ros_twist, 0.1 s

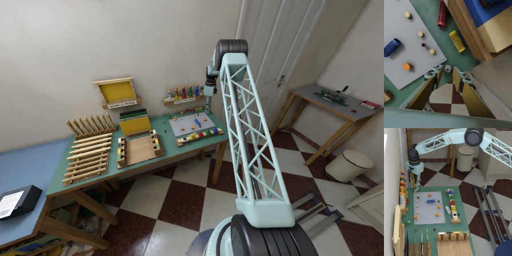R 982 -353 40, 0 0 -100, 77 -64 0, 36. Camera 59 179 710, 70 -28 -66, -37 -93 0

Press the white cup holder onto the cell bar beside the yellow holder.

twist: {linear: {x: 0.000, y: -0.002, z: -0.044}, angular: {x: 0.00, y: 0.00, z: 0.00}}
gripper: {position: 0.033}
